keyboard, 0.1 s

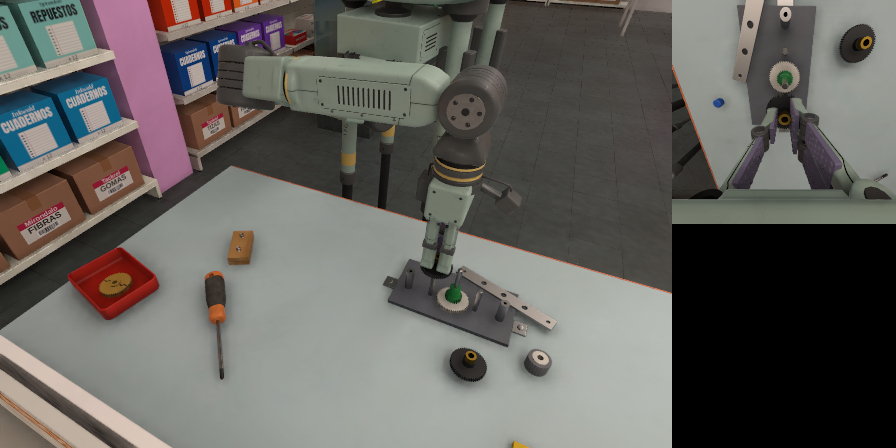R 159 422 447, 0 100 0, -45 0 -89, 15. Base. Camera 520, 0 63 78, 100 0 0

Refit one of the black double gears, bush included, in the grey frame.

> f2 x5
